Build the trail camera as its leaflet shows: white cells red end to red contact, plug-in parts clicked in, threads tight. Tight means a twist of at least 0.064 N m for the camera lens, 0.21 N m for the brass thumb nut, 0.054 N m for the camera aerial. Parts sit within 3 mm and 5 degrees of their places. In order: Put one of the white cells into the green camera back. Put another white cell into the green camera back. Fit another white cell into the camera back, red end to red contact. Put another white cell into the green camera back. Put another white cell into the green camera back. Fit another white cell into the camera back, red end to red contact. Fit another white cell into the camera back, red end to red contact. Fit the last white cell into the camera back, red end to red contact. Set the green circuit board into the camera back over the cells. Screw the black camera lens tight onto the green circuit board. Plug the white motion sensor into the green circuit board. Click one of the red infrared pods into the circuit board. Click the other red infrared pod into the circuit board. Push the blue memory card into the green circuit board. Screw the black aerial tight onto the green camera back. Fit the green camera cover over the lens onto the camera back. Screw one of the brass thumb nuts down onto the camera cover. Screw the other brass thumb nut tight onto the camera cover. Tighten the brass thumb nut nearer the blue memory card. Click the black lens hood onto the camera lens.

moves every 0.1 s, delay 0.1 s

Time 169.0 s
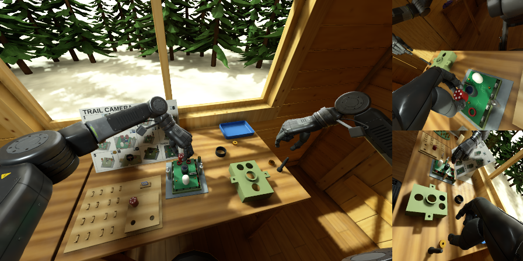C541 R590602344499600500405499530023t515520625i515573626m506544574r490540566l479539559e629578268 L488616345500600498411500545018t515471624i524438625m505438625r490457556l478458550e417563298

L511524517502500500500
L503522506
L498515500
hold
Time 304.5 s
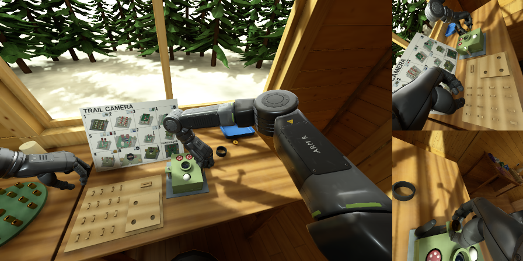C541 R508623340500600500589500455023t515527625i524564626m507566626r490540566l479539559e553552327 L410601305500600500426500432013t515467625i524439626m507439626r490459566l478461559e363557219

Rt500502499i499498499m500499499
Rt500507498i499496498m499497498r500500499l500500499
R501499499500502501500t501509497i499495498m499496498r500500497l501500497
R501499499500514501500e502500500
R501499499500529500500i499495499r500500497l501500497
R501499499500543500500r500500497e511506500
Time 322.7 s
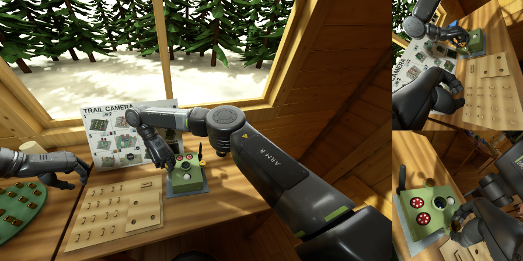C541 R473619334500600500569500428020t514528625i525561626m506563625r490543556l478542551e521559320 L410601305500600500426500432013t515467625i524439626m507439626r490459566l478461559e364557219

R501503499
R501503499
R501503499
R501503500
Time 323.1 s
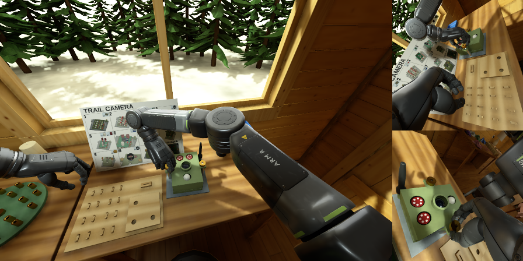C541 R473621334500600500569500428020t514528625i525561626m506563625r490543556l478542551e521560320 L410601305500600500426500432013t515467625i524439626m507439626r490459566l478461559e364557219

R501503500
Rt503513497i498492498
R501501499t503514497i498491498m500494498
R501499499t503516496i497490497
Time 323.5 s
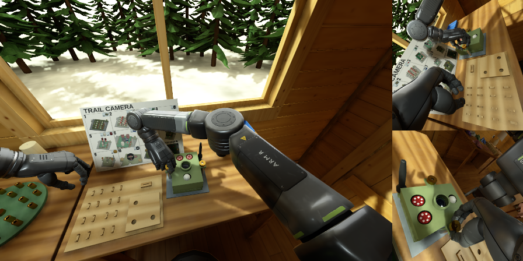C541 R473622335500600500569500428019t514528625i525561626m506563625r490543556l478542551e520561320 L410601305500600500426500432013t515467625i524439626m507439626r490459566l478461559e364557219

hold
hold
hold
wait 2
R501499499500514500500
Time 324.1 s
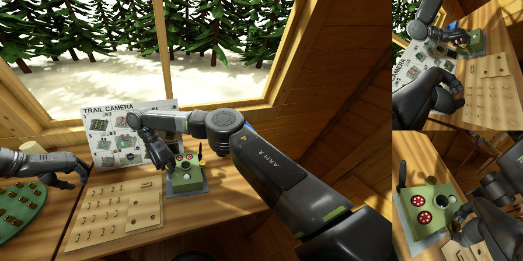C541 R473622335500600500569500428019t514528625i524561626m506563625r490543556l478542551e520561319 L410601305500600500426500432013t515467625i524439626m507439626r490459566l478461559e364557219

R501500498501529500500
R502500498501541501500
R501500498500550501500e536504513
R501500498500554501500
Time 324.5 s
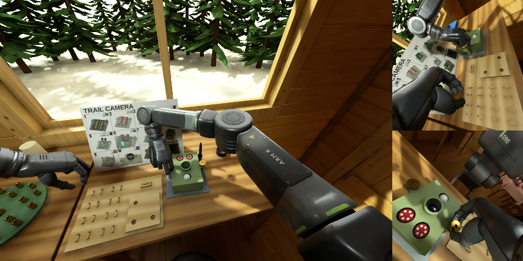C541 R473622334500600501530501404019t514527625i524561626m506563625r490543556l478542551e527563322 L410601305500600500426500432013t515467625i524439626m507439626r490459566l478461559e364557219

R501500498500555500500
R501500498499556500500e555501508
R501500498500556501500
R501500497500555501500e554492501
